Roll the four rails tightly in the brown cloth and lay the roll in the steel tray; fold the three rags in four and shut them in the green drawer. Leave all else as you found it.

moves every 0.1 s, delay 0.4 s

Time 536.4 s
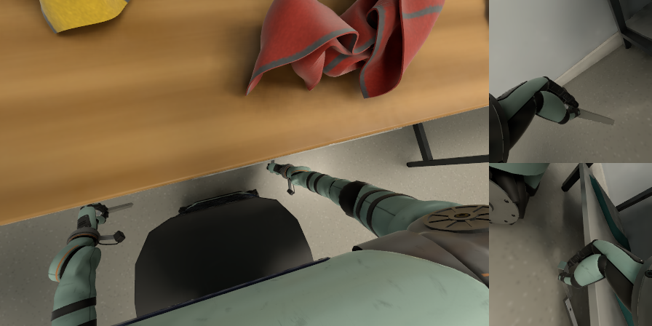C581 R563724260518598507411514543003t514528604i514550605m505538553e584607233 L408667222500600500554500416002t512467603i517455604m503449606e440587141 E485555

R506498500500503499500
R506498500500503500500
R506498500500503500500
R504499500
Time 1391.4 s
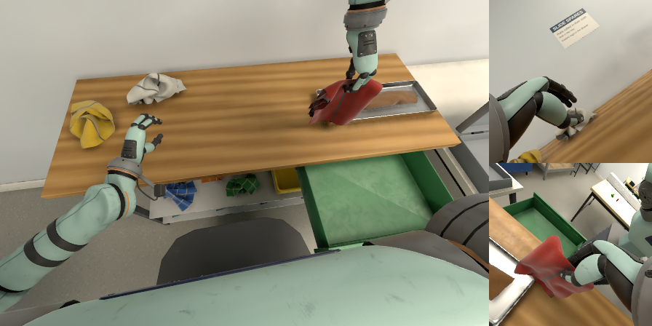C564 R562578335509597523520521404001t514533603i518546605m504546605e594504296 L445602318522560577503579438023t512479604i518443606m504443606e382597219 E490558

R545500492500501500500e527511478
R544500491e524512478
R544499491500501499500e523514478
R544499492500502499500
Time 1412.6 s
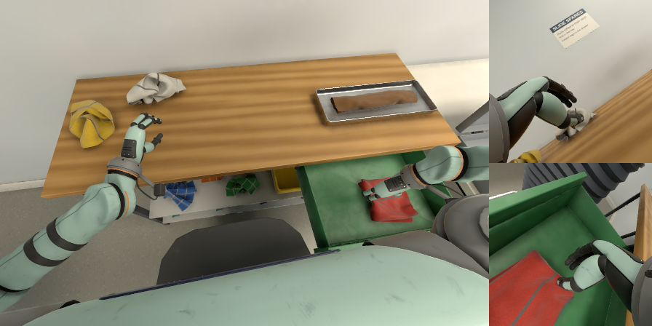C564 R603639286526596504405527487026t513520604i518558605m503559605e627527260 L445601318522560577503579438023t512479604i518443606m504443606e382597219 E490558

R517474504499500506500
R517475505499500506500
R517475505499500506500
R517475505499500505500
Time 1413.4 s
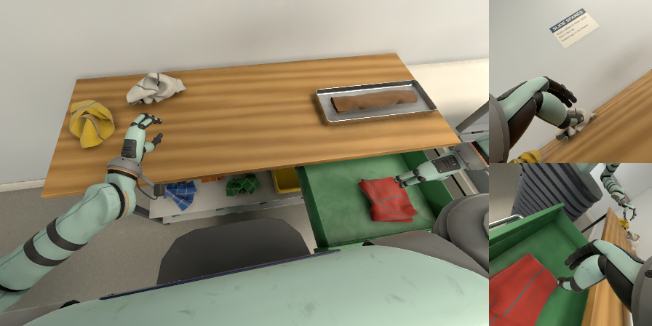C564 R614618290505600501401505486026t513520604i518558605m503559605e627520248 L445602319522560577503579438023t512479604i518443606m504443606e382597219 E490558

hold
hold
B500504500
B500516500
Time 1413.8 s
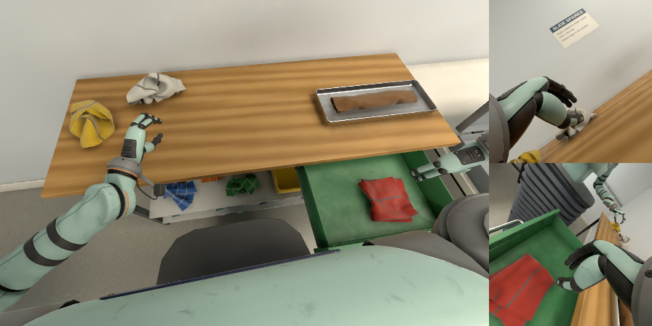C564 R618612291500600501401501486026t513520604i518558605m503559605e627519246 L445601319522560577503579438023t512479604i518443606m504443606e382597219 E490558

B500531500
B500544500
B500551500
B500551500
B500545500
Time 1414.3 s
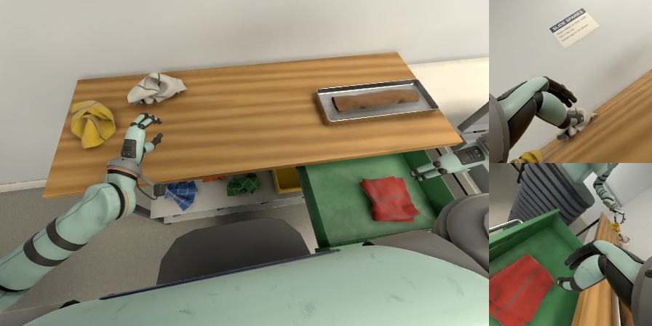C564 R616613291500600500401500486026t513520604i518558605m503559605e621519245 L444601318521560577503579438023t512479604i518443606m504443606e377597218 E490558

B500533500
B500516500
hold
hold
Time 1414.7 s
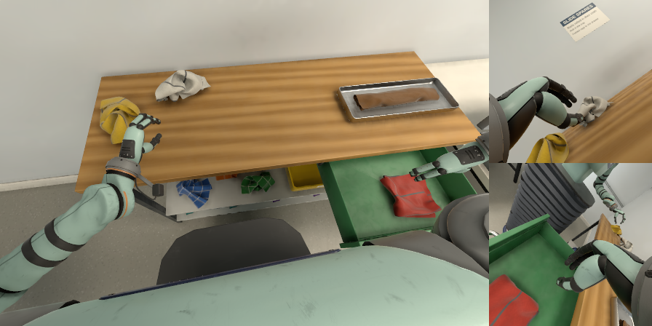C564 R618611291501600501401501486026t513520604i518558605m503559605e627519246 L445602319522559577504579438023t512479604i518443606m504443606e382597219 E490558

hold
hold
hold
hold
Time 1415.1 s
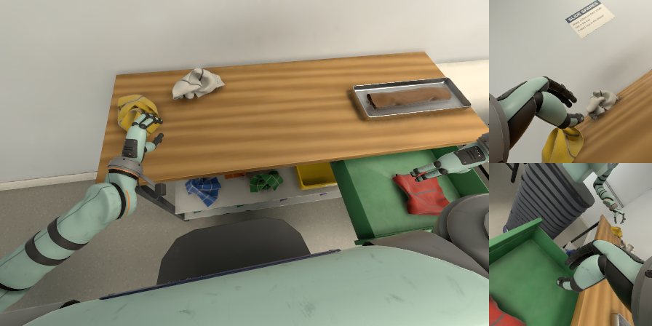C564 R619612291501600501401501486026t513520604i518558605m503559605e628519246 L446602319522559577504579438023t512479604i518443606m504443606e384597220 E490558

hold
hold
hold
hold
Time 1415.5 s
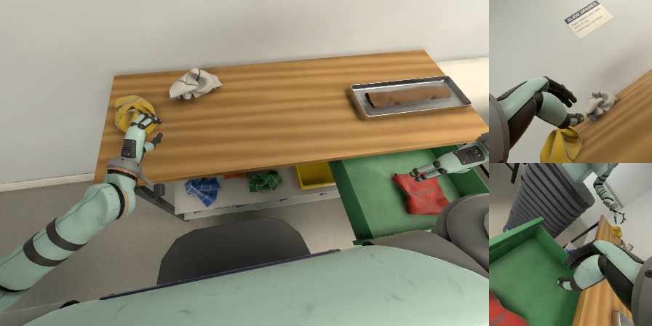C564 R618612291501600500401501486026t513520604i518558605m503559605e627519246 L445601319522560577503579438023t512479604i518443606m504443606e382597219 E490558

E510498
E527492
E541488
E539488
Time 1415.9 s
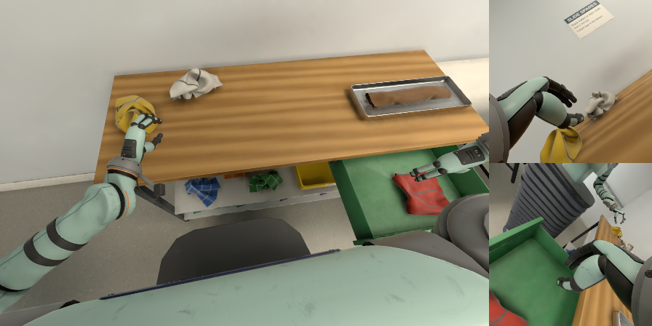C564 R618613291501600500401501486026t513520604i518558605m503559605e626519246 L445601319522560577503579438023t512479604i518443606m504443606e382597219 E490558

hold
hold
hold
hold
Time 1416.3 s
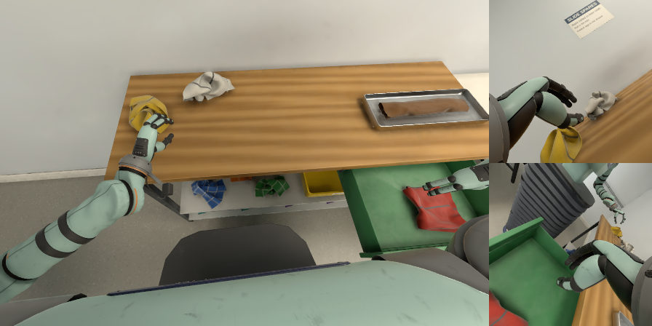C563 R623613280501600500400501495026t513520604i518558605m503559605e628520234 L453602322528560575498579438023t512479604i518443606m504443606e382597229 E495556

hold
hold
hold
L500498499
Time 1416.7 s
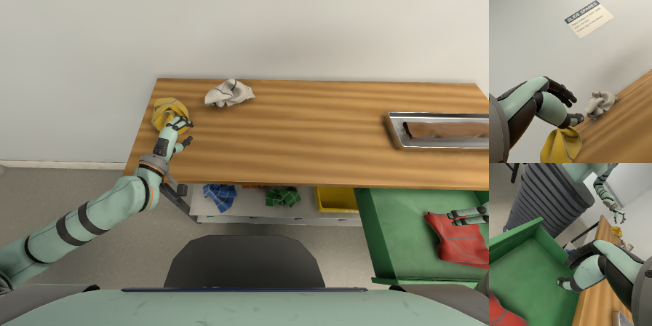C561 R627613268501600500400501503026t513520604i518558605m503559605e628520222 L461602325535560572493579439023t512479604i518443606m504443606e382598239 E500555

L503494500502502498500
L508488501505505496500
L514482502507508494500e502501508
L521476501509512492500e503500513
L527472498510517491500e504501515
L532471495510522491500e506502517
L535474490509526493500e507501520
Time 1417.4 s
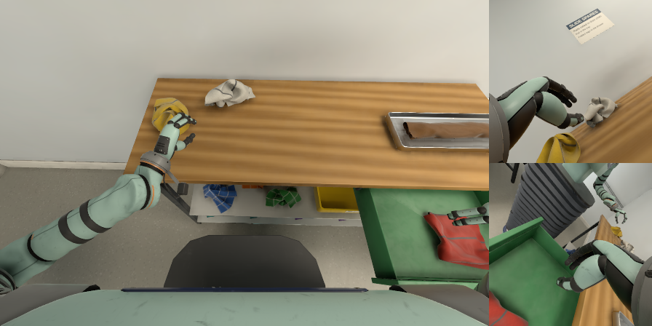C561 R627613268501600500400501503026t513520604i518558605m503559605e628520223 L465598326543553573493583444023t512479604i518443606m504443606e383598241 E500555

L537480486506528497500e509500522
L537489485501529502500e511500524
L535499486496529508500e512499526
L530508489492525514500e513498528
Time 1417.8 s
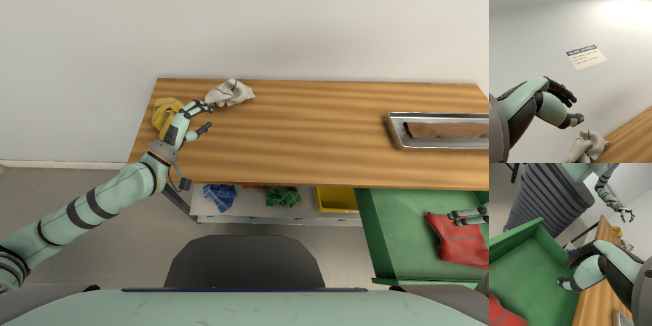C561 R627613268501600500400501503026t513520604i518558605m503559605e628520222 L480586324570536562489591460023t512479604i518443606m504443606e385599248 E500555

L523516495488519520500e513496528
L514524506485511525500e513493529
L505525516483502526500e513490530
L497523526483492526500e513490528
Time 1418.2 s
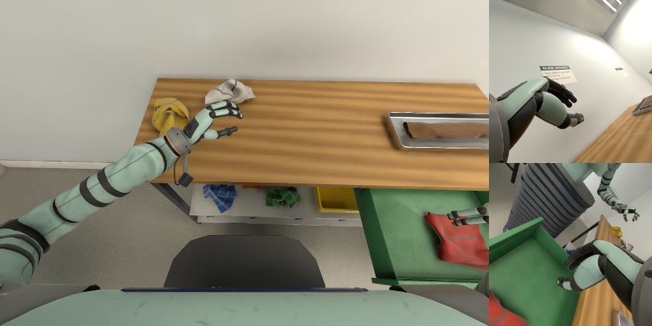C561 R627613268501600500400501503026t513520604i518558605m503559605e628520222 L496586317584546527464587466023t512479604i518443606m504442606e390598259 E500555

L489518534485483525500
L483511539488477522500
L479503541492473517500
L477496539496471513500e512490519
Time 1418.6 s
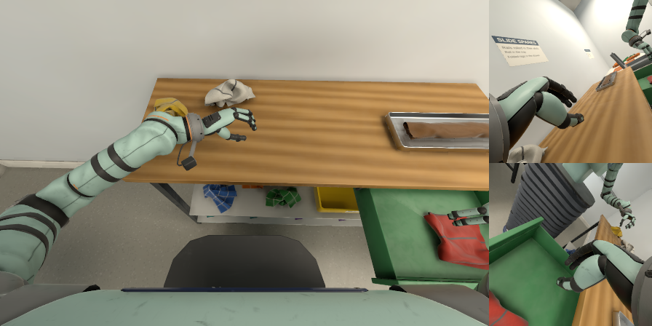C561 R627613268501600500400501503026t513520604i518558605m503559605e627520222 L500597321565575509436561453023t512479604i518443606m504442606e395596269 E500555

L477491535499471510500e511489517
L478488531501474506500e510491514
L482486524502478503500e509493511
L486488517503483502500e507496508
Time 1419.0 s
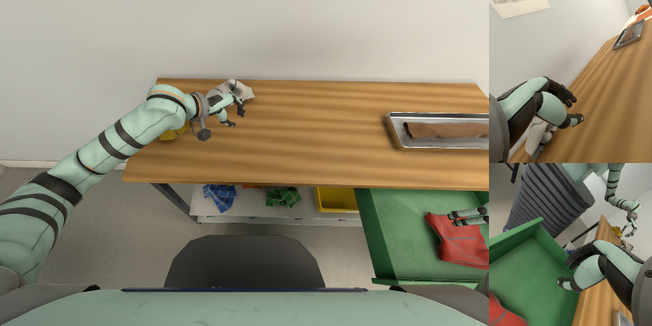C561 R627613268501600500400501503026t513520604i518558605m503559605e627520222 L490602341534593514449531420023t512479604i518443606m504442606e402590281 E500555

L490491510503489501500e505497505
L495495504501495501500
L498497500
hold
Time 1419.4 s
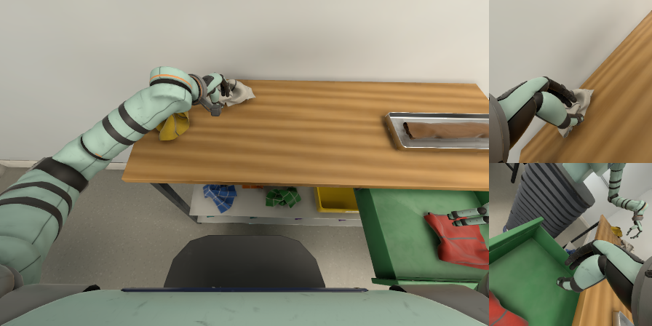C561 R627613268501600500400501503026t513520604i518558605m503559605e627520222 L483598352523594524474529408023t512479604i518443606m504442606e405588285 E500555

hold
hold
hold
hold
L498499499
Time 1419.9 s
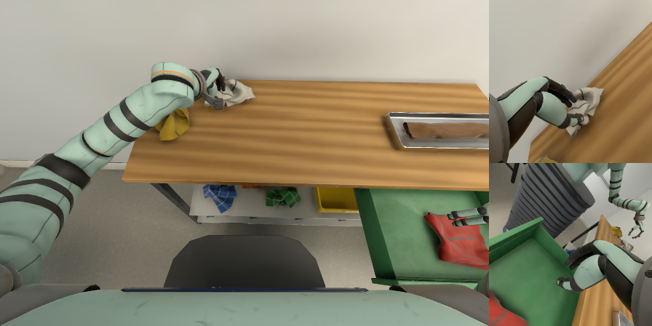C561 R627613268501600500400501503026t513520604i518558605m503559605e627520222 L481596355520594527480530407023t512479604i518443606m504442606e406587286 E500555

L497498499
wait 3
R498491512
R498484524500501500500t500501500
R497482528
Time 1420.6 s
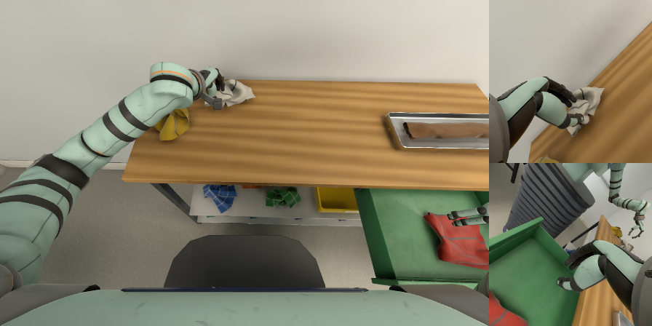C561 R627613268501600500400501503026t513520604i518558605m503559605e627520222 L480596355520594527480530407023t512479604i518443606m504442606e405587286 E500555

R497482528500501500500
R497482528 L499499499
R498482528m500499500
R498482528500501500500
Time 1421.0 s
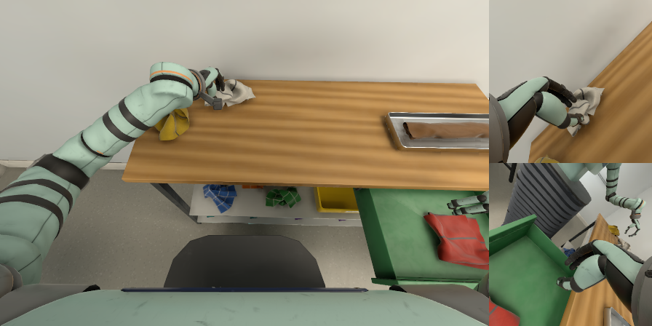C561 R626609275501600500400501504026t513520604i518558605m503559605e628521224 L480596355520594527480530407023t512479604i518443606m504442606e405587286 E500555

R497482527
R497482527501501500500
R494483528501501500500t500501500i500499500
R480489527501502500500
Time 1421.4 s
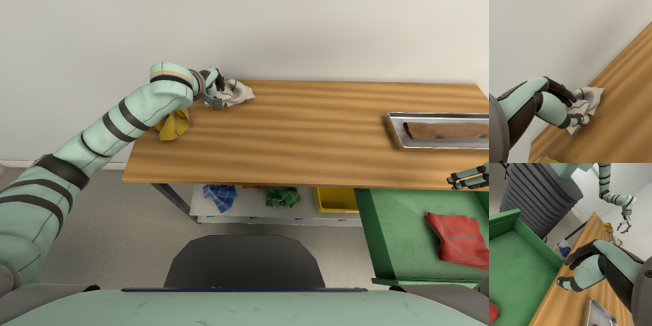C561 R626602288500600500400500505025t513521604i518558605m503558605e629522229 L480596355520594527480530407023t512479604i518443606m504442606e405587286 E500555

R466496526502503501500
R459499525502503501500
R457500525502503500500
R457500525502502500500
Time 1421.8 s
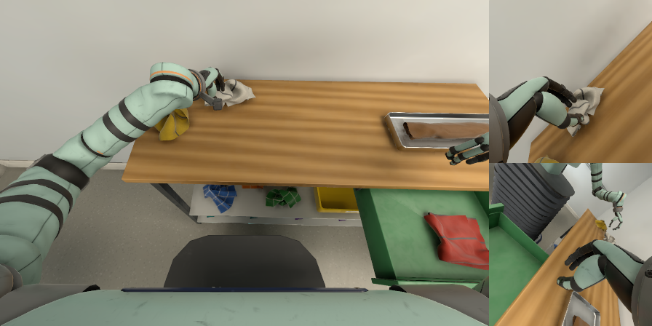C561 R624595301500600500400500507024t513521604i518558605m503558605e629524236 L480596355520594527480530407023t512479604i518443606m504442606e405587286 E500555

R458500526503502501500
R458500526503503501500e495504524
R457500525502503501500i500499500e493503527
R458500525502503501500m500499500
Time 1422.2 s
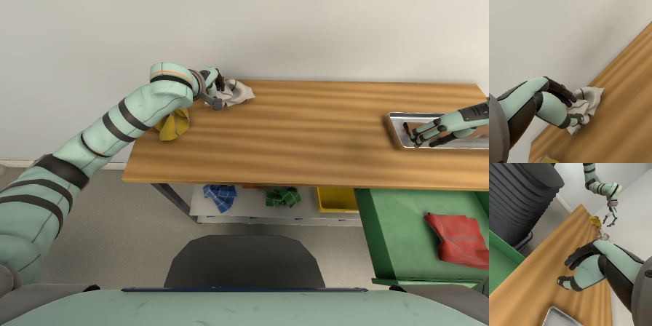C561 R604596314500600502401500511023t513522604i518557605m503558605e629526245 L480596355520594527480530407023t512479604i518443606m504442606e405587286 E500555

R458500525503503501500
R457500525503503500500
R457500525503503500500
R458500525502502501500
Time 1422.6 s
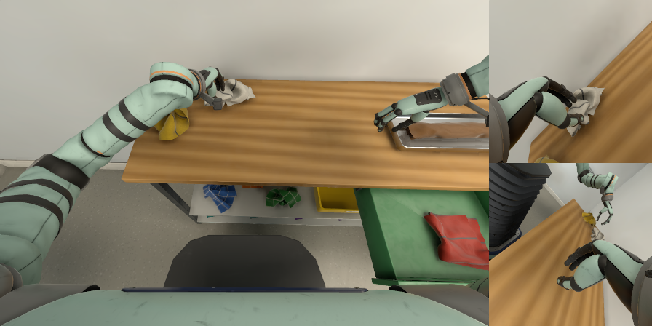C561 R586596326499600505401498515023t513522604i518557605m503558605e626528257 L480596354520594527480530407023t512479604i518443606m504442606e406587286 E500555

R458501525503502501500 L499499499
R459505525504504500500 L499503501
R461509526504505499500i500499500 L500507503499499500500
R462511526504505499500t500501500i501500500 L500508505
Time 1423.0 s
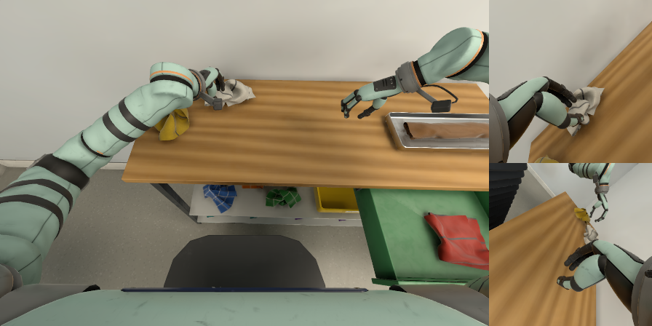C561 R570597336499600507402497519022t513522604i518556605m503557605e622530266 L480596354520594527480530407023t512479604i518443606m504442606e406587286 E500555

R462512526504505499500i501500500 L500508505499500501500
R462512526504505499500i500501500e468504529 L500508504499500501500
R462512526505505498500i499499500e465504528 L500508504499500501500
R462511526505505498500i499500500m500499500 L499508505499500501500
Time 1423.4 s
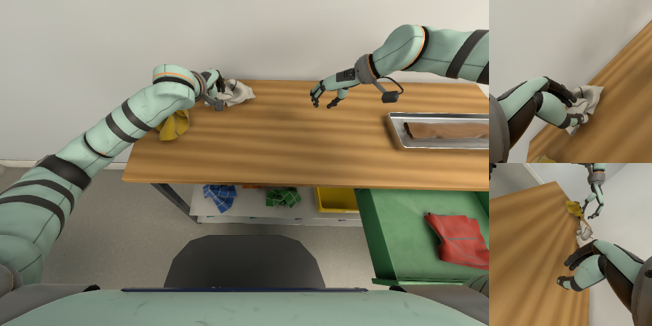C561 R553600349500599511403497524022t513522604i518556605m503557605e614533280 L481599356519595526481529406023t512479604i518443606m504442606e406587286 E500555

R462512526504505499500 L499508505499499501500
R462512526504505499500 L500508504499499501500
R463512526505504498500i500499500 L501508504499500501500
R463512526505504498500 L500508505499500501500
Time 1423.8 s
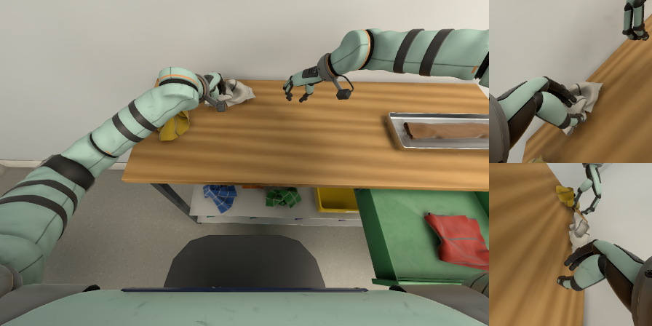C561 R536606361503599516405498531021t513522604i518556605m503557605e600535293 L481603358518595524480527406023t512479604i518443606m504442606e408588286 E500555

R465511524505505499500 L500507504
R478506514 L500504502
hold
hold
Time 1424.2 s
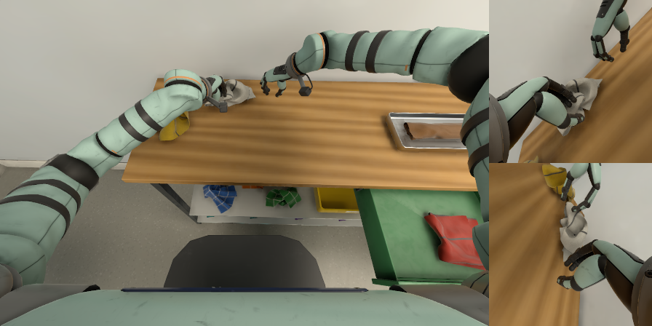C562 R518612375506598521407498538021t513522604i517555605m503556605e577542304 L481608361516596522480525405023t512479604i518443606m504442606e410588287 E500555

hold
hold
hold
R496502502499499499500i500501500
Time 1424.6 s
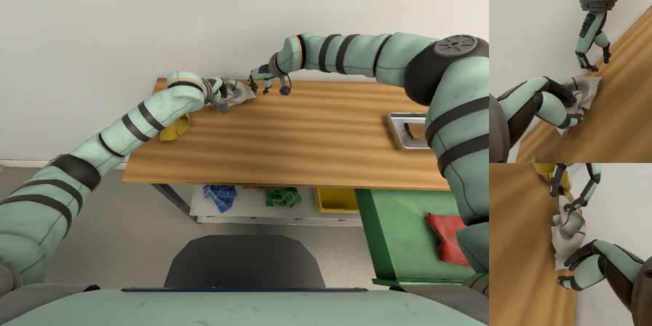C562 R512614379507597523409497540020t513522604i517555605m503556605e571544306 L481610362516596522480525405023t512479604i518443606m504442606e411589286 E500555

R493505504
R492506505499499500500
R492507504498499500500m500501500
R492507504498499499500i500501500
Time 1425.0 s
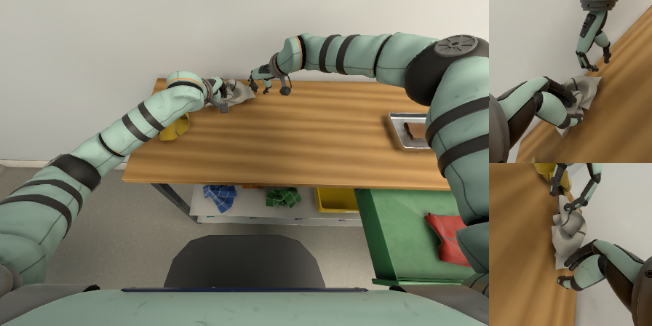C561 R512615379507597523408497540020t513522604i517555605m503556605e571544306 L481610362516596522481525405023t512479604i518443606m504442606e410589287 E500555

R493506504499498499500
R496506501
R499506499
R500506498
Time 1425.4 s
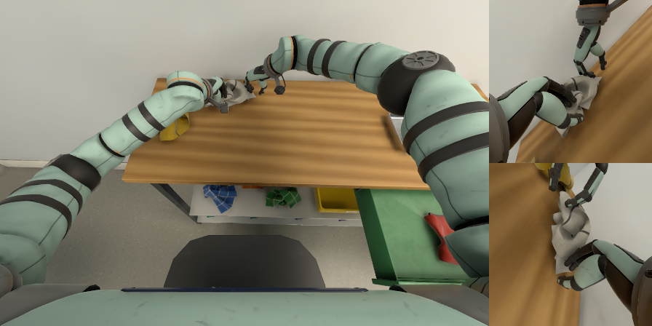C562 R508618382508598520408499538021t513522604i517556605m503556605e564550306 L481609362516596522481525405023t512479604i518443606m504442606e410589286 E500555

R501506498
hold
hold
Ri501500500
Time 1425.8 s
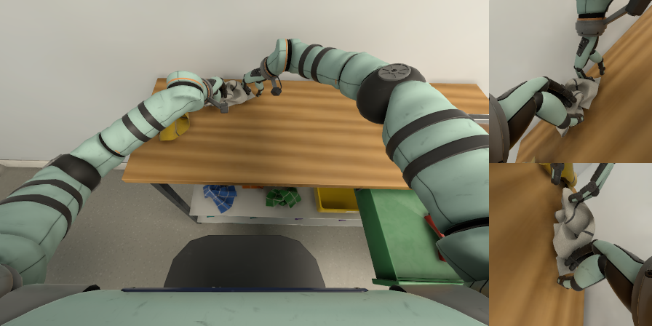C561 R507622383508598519407500537022t513522604i517557605m503557605e557555306 L481609362516596522481525405023t512479604i518443606m504442606e410589287 E500555

hold
hold
R503503497501500504500i501501501
R505503496503500508500t500501500i501500501m500498500
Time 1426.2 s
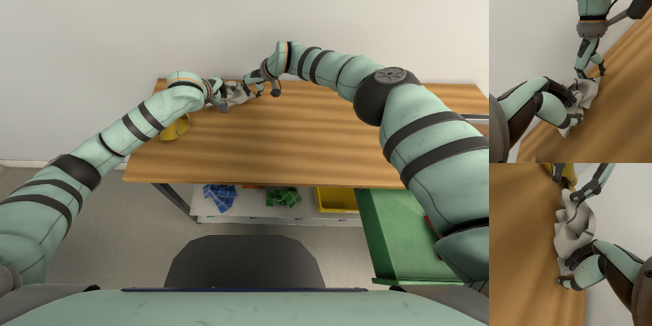C561 R507622383507598520407499537021t513522604i517556605m503557605e557556307 L481610362516596522481525405023t512479604i518443606m504442606e411589287 E500555

Rt500503499i500500501m500499500
Rt500508498i500496499m500498499
R501503498500500500500t501513496i499491497m500496498
Rt502516495i500488496m500495498
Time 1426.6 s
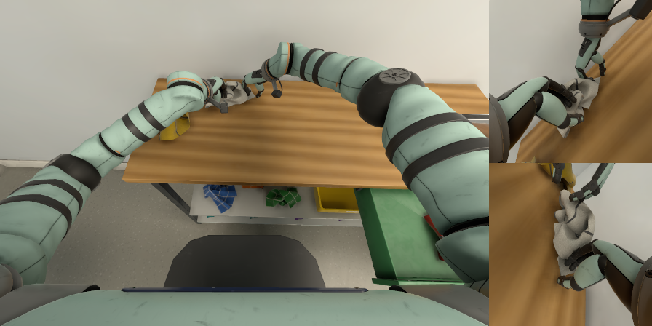C561 R507622383503598521407494537021t513523604i518556605m503557605e559557306 L481610362516596522481525405023t512479604i518443606m504442606e411589287 E500555

Ri500490497
Rm500497500
Rt500504499i500495499m500497500
Rt500504499
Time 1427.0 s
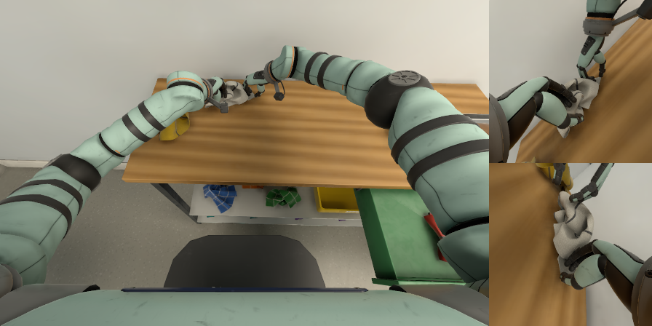C561 R507623383500597523408491537008t513533602i517553604m503553604e562558306 L481610362516596522481525405023t512479604i518443606m504442606e411589287 E500555

Rt500505499i500494499m500497500
Rt500505498i500494498
Rt501505498i500494498m500497499
R501500498t501506498i499493498
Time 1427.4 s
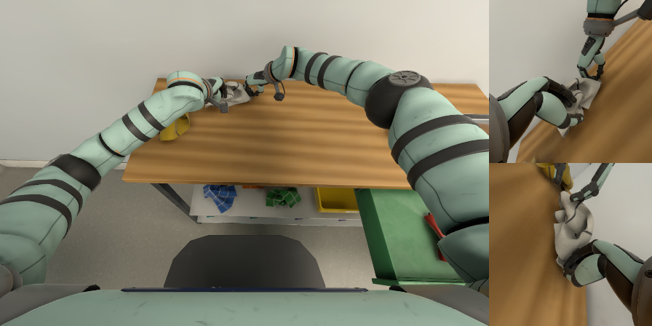C561 R507623383500597523408491537000t514540600i518547603m503549603e562558306 L481609362516596522481525405023t512479604i518443606m504442606e410589287 E500555

R501498498
R501495498
R501492498i500492498m500498500
R500490498t502507497
R500489498i500492497
R500491497i499492497m500498500
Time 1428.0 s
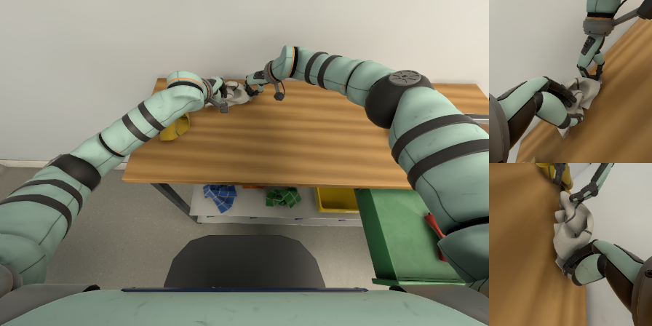C561 R507623383500597522408491537000t513541600i517547603m503546603e563557306 L481610362516596522481525405023t512479604i518443606m504442606e410589287 E500555

R500494497t500492504i500501501m500502502
Rt500495504i500499501m500499502
Ri500498501m500497501
Rt500501501i500496500m500496500
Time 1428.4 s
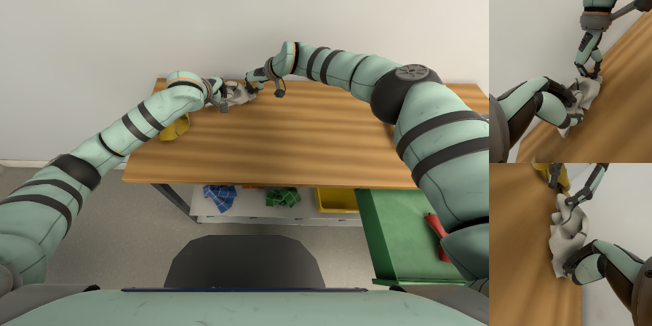C562 R507619383500597523407492537000t513541600i518546604m503545603e564555306 L481609362516596522481525405023t512479604i518443606m504442606e410589286 E500555

Rt500501500i500496500m500498500
Rt501508497i500495498m500498499
Rt502515494i499490496m501495498
R501498498500500501500t502519492i499489494m501494497
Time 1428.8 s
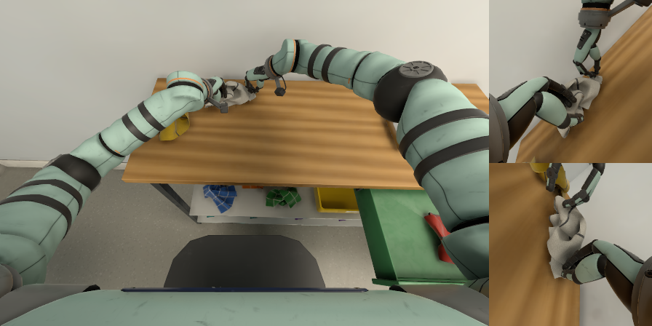C562 R507618383500597523407492537000t512535604i518546605m503545605e564554306 L481609362516596522481525405023t512479604i518443606m504442606e410589286 E500555

R502498499501500506500t502513495i499492496m500497498
R504499500503501511500t501502499i500498499m500501500
R505499500504501514500t500491501i500505501m499507501
R505499500504501516500t500493501i500503501m500504501
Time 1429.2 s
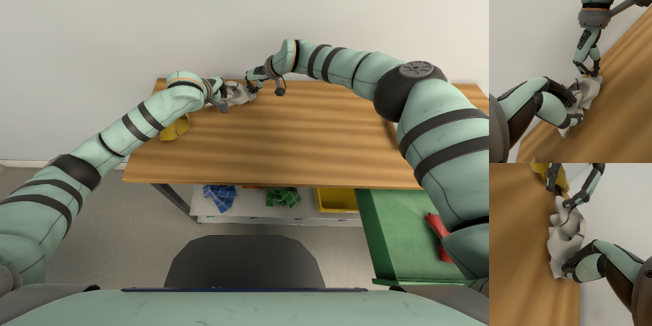C562 R507618383500597522407492537000t512537604i518544605m503542605e564554306 L481609362516596522481525405023t512479604i518443606m504442606e410589287 E500555

R506499500504501516500t500490500i500506500m500507500
R505499500504501515500t500496500i500502500m500502500
R505499500504501515500t500494500i500505500m500505500
R504499501504500515500t501498501i499502500m500502500
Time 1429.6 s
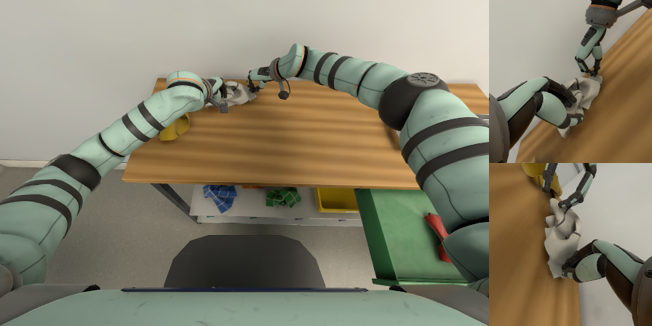C562 R508618383484595527411475537000t512535604i518546605m503545605e571562303 L481609362516596522481525405023t512479604i518443606m504442606e410589286 E500555

R504500501504500515500t501496501i499504500m500504500
R505500500504501515500i500502500
R502501499503501510500t500498500
R500503499
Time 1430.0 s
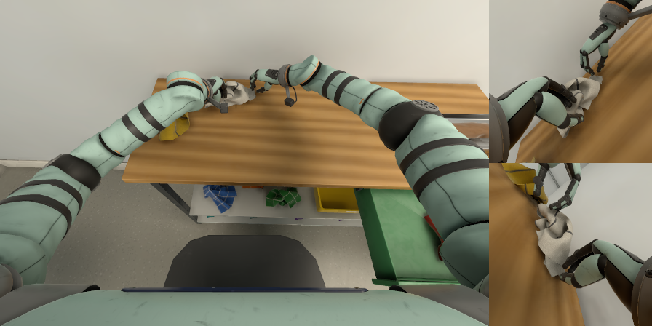C561 R510618384466589531418456537008t512529604i518550606m503550605e574570300 L481609362516596522481525405023t512479604i518443606m504442606e410589287 E500555

R499504498
R498504498
R496502498
R493499498
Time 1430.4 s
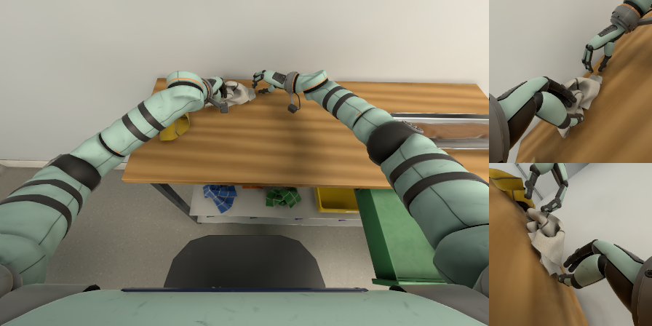C562 R511618386450579536429439534015t513526605i518553606m503553605e572578297 L481609362516596522481525405023t512479604i518443606m504442606e410589287 E500555

R492498498
R492498498
R492498498t500498500
R492498498
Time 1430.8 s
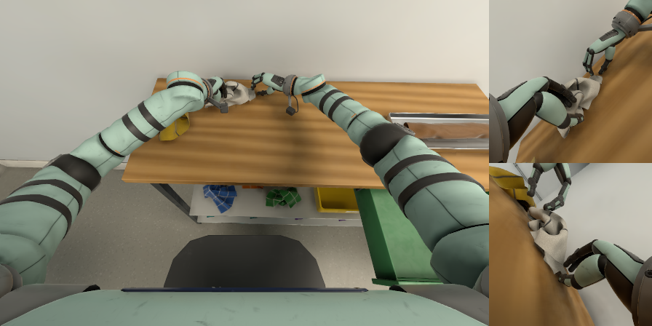C561 R510621386449578536429438534015t512526604i518553606m503553605e569579297 L481609362516596522481525405023t512479604i518443606m504442606e410589287 E500555

R492498498
R492498498t501498500
R495498498
R498498498
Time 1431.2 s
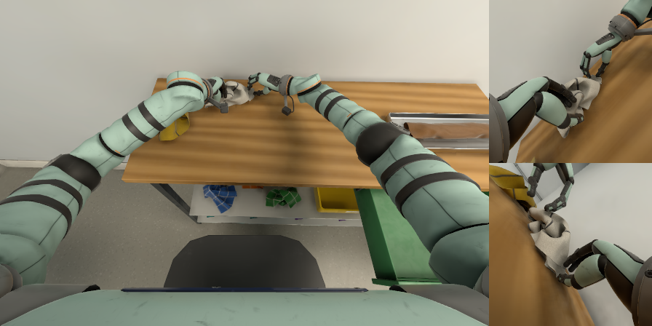C561 R506621386449578536429438534015t512526604i518553606m503553605e567579298 L481610362516596522481525405023t512479604i518443606m504442606e410589287 E500555

hold
Rt501498501
R501498497t501497501i500501500m500501500 L500498499t500501500i500498500m500499500
R504495496 L500496501t500502500m500498500
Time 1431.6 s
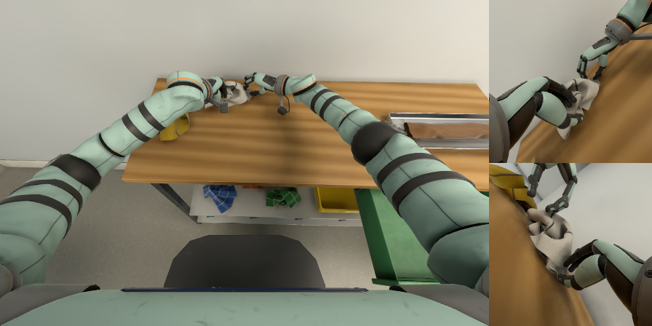C561 R503621386450578536429438534015t513525604i518553606m503553605e565579298 L481609362516596522481525405023t512479604i518443606m504442606e410589287 E500555

R508493495t501496501i500502500m500502500 L501493504500499500500m500499500
R510491495t500498500 L501491506t500504500i500497500m500497500
R511490494i500502500m500502500 L501491506500499500500t500502500i500499500m500499500
R511490491500501500500 L501494507500498500500t500504500i500496500m500496500
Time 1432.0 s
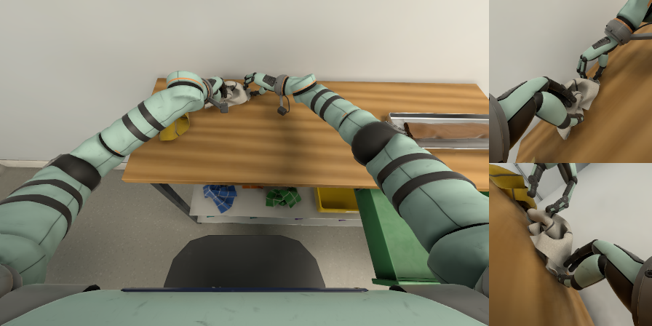C561 R504620386450578536429438534016t513525604i518554606m503554605e565579298 L481609362516596522481525405024t512479604i518442606m504442606e410589287 E500555

R510491488500502500500i500502500 L502498508500498500500t500501500i500499500m500498500
R510490487500503501500t499499500m500502500 L502499508501498500500t500505500i500495499m500495499
R510490487500503501500 L501500509501497500500t501501500i500499499m500499499
R510491487500502500500t500498500i500502500m500502500 L501500509t501505500i500495500m500495500
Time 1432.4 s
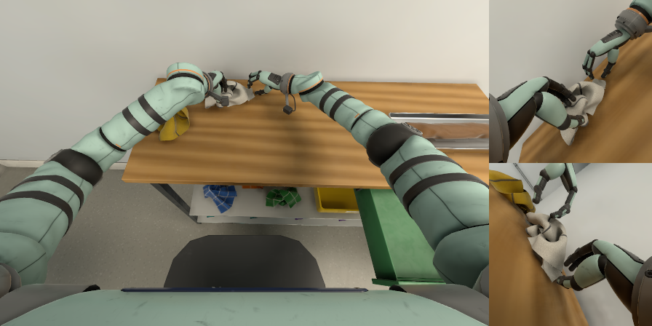C562 R508617383450579537429439535021t513522605i518556606m503556605e575579296 L481607365515596522483525405030t512482604i518439606m504439606e412587289 E500555

R510492487499502500500 L502500508500498500500
R507492487499502500500t500498500m500501500 L501502505t500504500
R505493486500502501500i500501500m500501500 L500505502
R504494486500502501500 L500506500
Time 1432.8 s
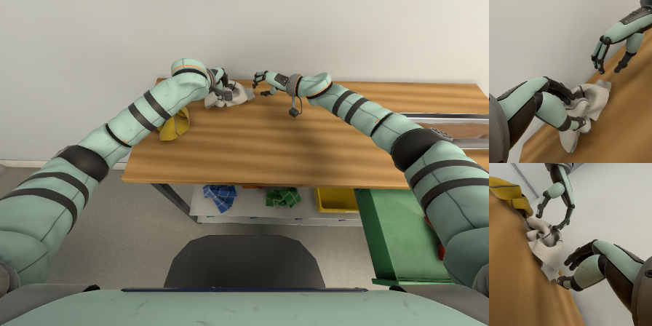C561 R512614379451578539431438538023t513521605i518557606m503558605e584578293 L482607369515596523486525404036t513485604i518436605m504436605e415586290 E500555

R503495486t500499500i500501500m500501500 L500506499
R503495486499501500500m500501500 L500507499
R503495486499501500500t500499500i500501500m500501500 L500507499
R503495487499501501500t500499500 L500507499
